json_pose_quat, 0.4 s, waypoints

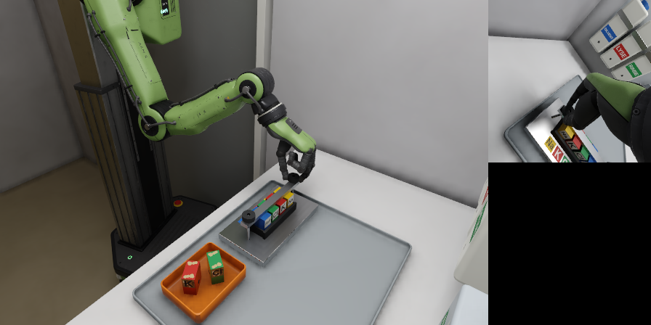R 580 -231 93, 2 -19 -98, 100 3 1, 9, tips 11 29 124, 15 62 124, 7 44 66, -10 41 58. Camera 708 -832 537, -32 76 -56, 92 39 0
{"arm": {"position": [0.580, -0.231, 0.093], "rotation": [0.073, 0.693, 0.714, -0.061], "gripper": 0.009, "thumb": [0.011, 0.029, 0.124], "index": [0.015, 0.062, 0.124], "middle": [0.007, 0.044, 0.066], "ring": [-0.010, 0.041, 0.058]}}

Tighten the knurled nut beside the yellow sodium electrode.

{"arm": {"position": [0.578, -0.235, 0.094], "rotation": [-0.057, 0.882, 0.448, 0.131], "gripper": 0.000, "thumb": [0.021, 0.062, 0.110], "index": [0.021, 0.034, 0.112], "middle": [0.007, 0.045, 0.062], "ring": [-0.010, 0.042, 0.056]}}
